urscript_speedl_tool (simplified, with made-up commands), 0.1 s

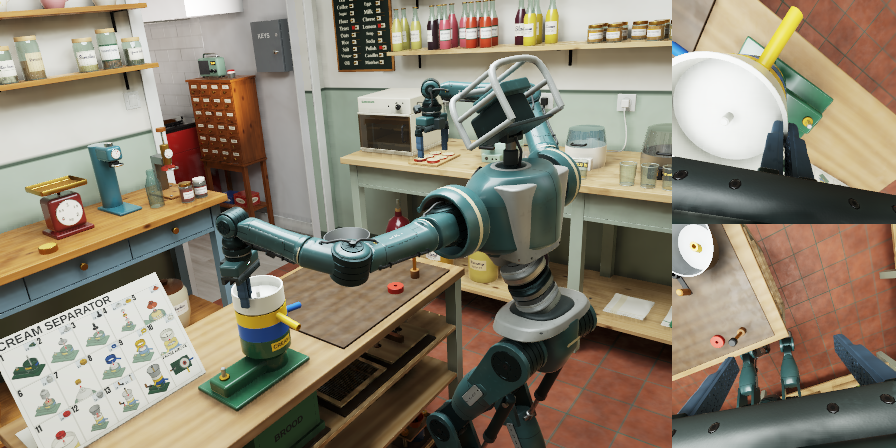R 287 472 1909, 0 100 0, 77 0 64, 110. L -282 640 1239, 0 100 0, -32 1 -95, 4. Base. Camera 870, -3 35 94, 100 10 0

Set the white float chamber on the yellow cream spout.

right: speedl(in_tool([0.000, 0.000, 0.000, 0.00, 0.00, 0.00]), a=5)
right: rq_move(0)
left: speedl(in_tool([-0.001, 0.001, 0.009, 0.00, 0.00, 0.00]), a=5)
left: rq_move(255)
set_base([0.000, 0.000, 0.00])
